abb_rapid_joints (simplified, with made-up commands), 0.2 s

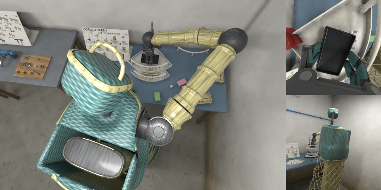R joints 108 26 61 117 93 64 -14, 618 9 263, 5 1 -100, -98 -18 -5, 78. Torso joints 735. Base. Camera -36 -225 1297, 31 17 -94, 32 -94 -6
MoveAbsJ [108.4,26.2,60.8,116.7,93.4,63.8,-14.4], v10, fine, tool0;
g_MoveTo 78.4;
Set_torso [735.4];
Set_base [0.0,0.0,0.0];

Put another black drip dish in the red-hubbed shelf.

MoveAbsJ [108.2,26.0,60.4,116.8,92.5,63.4,-13.9], v40, fine, tool0;
g_MoveTo 70.1;
